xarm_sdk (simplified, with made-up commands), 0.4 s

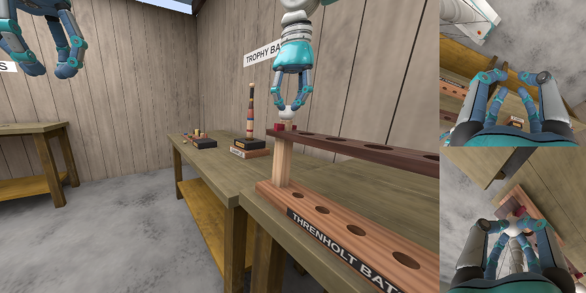R 509 -257 235, 2 0 -100, -97 -26 -2, 21, tips 0 -17 122, 18 0 122, 0 18 122, -17 0 121. L 464 171 290, 3 -1 -100, -1 100 -1, 28, tips 0 20 123, 21 0 123, 0 -21 123, -21 0 123. Base. Head -12 15. Camera 167 -19 238, 94 -20 -26, -21 -98 0
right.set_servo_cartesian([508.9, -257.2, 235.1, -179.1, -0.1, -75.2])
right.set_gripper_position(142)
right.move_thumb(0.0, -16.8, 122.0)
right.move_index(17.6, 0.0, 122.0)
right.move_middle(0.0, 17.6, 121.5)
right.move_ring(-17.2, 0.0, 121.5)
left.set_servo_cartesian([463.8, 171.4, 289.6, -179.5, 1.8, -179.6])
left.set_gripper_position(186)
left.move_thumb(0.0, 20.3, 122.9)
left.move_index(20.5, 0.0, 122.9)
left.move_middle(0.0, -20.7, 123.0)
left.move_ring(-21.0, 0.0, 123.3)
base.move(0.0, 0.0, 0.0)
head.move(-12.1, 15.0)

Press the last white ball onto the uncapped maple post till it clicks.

right.set_servo_cartesian([509.2, -257.0, 238.6, -179.5, 0.1, -75.2])
right.set_gripper_position(166)
right.move_thumb(0.0, -18.9, 122.0)
right.move_index(19.6, 0.0, 122.0)
right.move_middle(0.0, 19.7, 121.6)
right.move_ring(-19.2, 0.0, 121.5)
left.set_servo_cartesian([465.5, 171.0, 289.3, -179.5, 1.7, -179.6])
left.move_thumb(0.0, 20.2, 123.4)
left.move_index(20.2, 0.0, 123.1)
left.move_middle(0.0, -20.6, 123.1)
left.move_ring(-21.4, 0.0, 123.4)
